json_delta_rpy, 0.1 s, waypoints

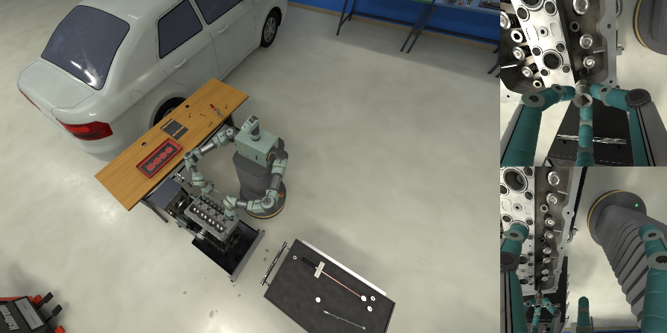R 460 -152 1025, -13 9 -99, -95 27 15, 142, tips 0 -82 147, 71 41 147, -71 41 146. L 530 76 961, 17 -1 -98, -93 -33 -16, 19, tips 0 18 145, 13 -13 145, -15 -4 145. Base. Camera 759 556 2515, -37 -33 -87, -55 83 -9

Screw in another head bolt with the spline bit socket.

{"right": {"position": {"x": 0.2, "y": -0.7, "z": -0.5}, "index": {"index_x": -0.8, "index_y": 0.1, "index_z": -0.1}, "middle": {"middle_x": 0.1, "middle_y": 0.0, "middle_z": 0.1}}, "left": {"position": {"x": -0.7, "y": -0.7, "z": -0.1}, "rotation": {"roll": 3.7, "pitch": 0.6, "yaw": -21.1}, "grip": 0.03, "thumb": {"thumb_x": 0.0, "thumb_y": -5.4, "thumb_z": -2.3}, "index": {"index_x": -5.1, "index_y": 11.3, "index_z": -4.9}, "middle": {"middle_x": 9.1, "middle_y": -1.6, "middle_z": -2.9}}, "base": {"forward": -0.3, "left": -0.1, "turn_left": 0.0}}
